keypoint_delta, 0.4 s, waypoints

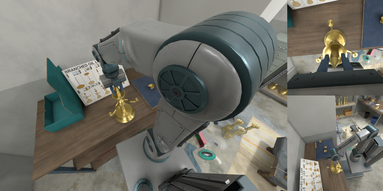R -146 408 351, 0 100 1, 86 0 52, 36. Base. Head -25 52. Camera 678, 0 79 62, 100 0 0

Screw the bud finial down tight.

R500500500530500518469500482 B500500500
